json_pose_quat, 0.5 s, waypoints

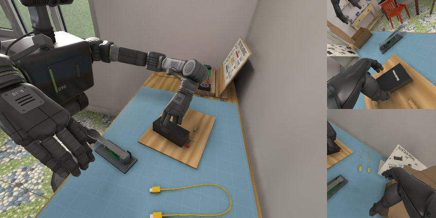R 475 -289 236, 0 0 -100, 100 0 0, 96, tips 15 -12 123, 21 106 124, 4 106 125, -13 107 122, -28 104 102. L 582 45 75, 0 0 -100, 23 97 0, 66, tips 15 -6 125, 24 -87 125, 6 -88 126, -10 -40 66, -22 -39 59. Base. Camera 725 -391 495, -30 73 -61, 91 42 5
{"right": {"position": [0.475, -0.289, 0.236], "rotation": [0.001, -0.707, -0.707, 0.001], "gripper": 0.096, "thumb": [0.015, -0.012, 0.123], "index": [0.021, 0.106, 0.124], "middle": [0.004, 0.106, 0.125], "ring": [-0.013, 0.107, 0.122], "little": [-0.028, 0.104, 0.102]}, "left": {"position": [0.582, 0.045, 0.075], "rotation": [0.001, 0.114, 0.993, 0.000], "gripper": 0.066, "thumb": [0.015, -0.006, 0.125], "index": [0.024, -0.087, 0.125], "middle": [0.006, -0.088, 0.126], "ring": [-0.010, -0.040, 0.066], "little": [-0.022, -0.039, 0.059]}, "base": [0.000, 0.000, 0.000]}

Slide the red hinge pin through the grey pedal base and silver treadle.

{"right": {"position": [0.476, -0.289, 0.237]}, "left": {"position": [0.582, 0.046, 0.046], "rotation": [0.001, 0.114, 0.994, 0.000], "gripper": 0.055, "thumb": [0.015, -0.010, 0.125], "index": [0.024, -0.078, 0.125], "middle": [0.006, -0.079, 0.126], "ring": [-0.010, -0.040, 0.065], "little": [-0.021, -0.039, 0.059]}}
